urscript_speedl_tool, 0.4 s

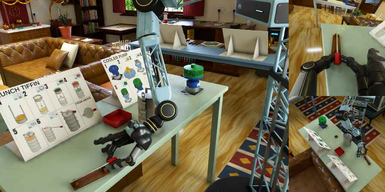R -139 594 737, -75 50 -44, -57 -13 81, 13, tips 0 -18 175, 30 103 173, 0 18 177, -30 99 175. Base. Camera 627, -2 41 91, 100 4 0

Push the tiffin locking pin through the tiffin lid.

speedl(in_tool([0.093, 0.019, -0.086, -0.02, -0.01, -0.04]), a=5)
rq_move(255)
set_thumb([0.000, 0.000, 0.000])
set_index([0.000, 0.000, 0.000])
set_middle([0.000, 0.000, 0.000])
set_ring([0.000, 0.000, 0.000])
set_base([0.000, 0.000, 0.000])
